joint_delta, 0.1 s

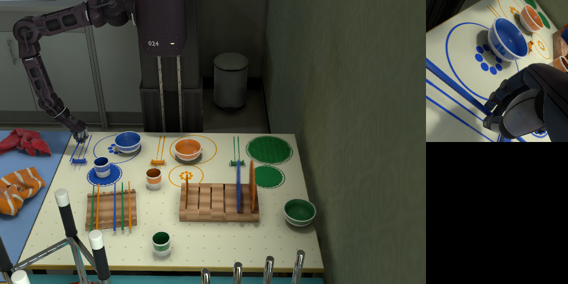R joints 43 81 -123 95 -4 22 15, 159 -349 60, 6 -5 -100, 7 100 -4, 3, tips 12 31 104, 20 47 105, 5 47 106, -8 34 51, -18 34 46. Torso joints 811. Base. Camera 1623 184 1177, -79 0 -61, -1 100 1

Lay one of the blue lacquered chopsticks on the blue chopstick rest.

R458450501411532574413497t500504499i500498499m500498499l500500500 B500500500
